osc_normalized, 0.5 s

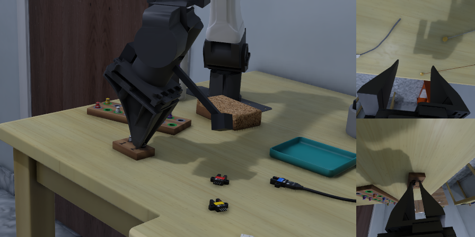R 387 -174 26, 18 -46 -87, 94 33 2, 17. L 397 296 120, -3 5 -100, 0 100 5, 75. Camera 940 447 337, -67 -67 -32, -72 70 5

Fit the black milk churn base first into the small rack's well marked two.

[-0.006, -0.004, 0.130, -0.012, 0.020, -0.009, 0.56, 0.000, 0.000, 0.000, 0.000, 0.000, 0.000, -1.00]
